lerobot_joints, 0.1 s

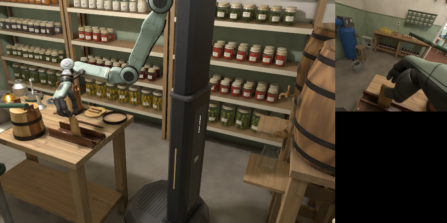R joints -30 18 82 46 -101 -51, 385 363 188, -42 -3 -91, -14 99 3, 25, tips 19 34 148, 31 78 150, 8 78 150, -13 48 80. Torso joints 823. Base. Camera -713 1124 837, 49 -75 -45, -83 -56 3
{"j1.pos": -30.0, "j2.pos": 17.7, "j3.pos": 82.3, "j4.pos": 46.0, "j5.pos": -101.4, "j6.pos": -51.2, "grip.pos": 22, "thumb_x.pos": 19.1, "thumb_y.pos": 33.8, "thumb_z.pos": 148.5, "index_x.pos": 30.9, "index_y.pos": 77.6, "index_z.pos": 150.4, "middle_x.pos": 8.0, "middle_y.pos": 78.4, "middle_z.pos": 149.9, "ring_x.pos": -13.3, "ring_y.pos": 48.3, "ring_z.pos": 79.9, "t1.pos": 823.3, "forward.pos": 0.0, "left.pos": 0.0, "turn_left.pos": 0.0}

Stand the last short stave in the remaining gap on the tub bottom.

{"j1.pos": -29.7, "j2.pos": 17.5, "j3.pos": 81.7, "j4.pos": 46.4, "j5.pos": -100.5, "j6.pos": -51.6, "grip.pos": 22, "thumb_x.pos": 19.3, "thumb_y.pos": 33.7, "thumb_z.pos": 148.4, "index_x.pos": 30.9, "index_y.pos": 77.7, "index_z.pos": 150.4, "middle_x.pos": 7.9, "middle_y.pos": 78.4, "middle_z.pos": 149.9, "ring_x.pos": -13.3, "ring_y.pos": 48.1, "ring_z.pos": 79.3, "t1.pos": 823.3, "forward.pos": 0.1, "left.pos": 0.0, "turn_left.pos": 0.0}
